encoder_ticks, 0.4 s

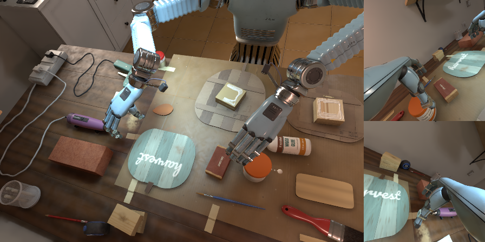R joints 88 74 -56 86 49 -75 68, 754 -358 102, 3 3 -100, 85 -53 1, 92, tips 16 34 127, 25 143 128, 7 144 127, -11 144 122, -28 147 106. L joints 136 63 -118 93 84 -18 54, 738 42 148, 6 -20 -98, -91 39 -13, 101, tips 16 -30 127, 25 -147 127, 6 -147 127, -11 -148 123, -27 -151 106. Torso joints 170. Camera 1020 49 774, -42 -29 -86, -31 94 -16
3054,2892,1413,3022,2607,1194,2819,92,16,34,127,25,143,128,7,144,127,-11,144,122,-28,147,106,3596,2763,704,3108,3006,1839,2662,101,16,-30,127,25,-147,127,6,-147,127,-11,-148,123,-27,-151,106,170

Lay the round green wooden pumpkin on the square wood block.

3056,2799,1359,2985,2521,1098,2918,92,17,34,127,25,143,127,7,144,127,-11,144,122,-28,147,106,3490,2646,804,2947,3190,1911,2332,100,16,-31,126,25,-147,127,6,-148,127,-11,-148,123,-27,-150,106,167
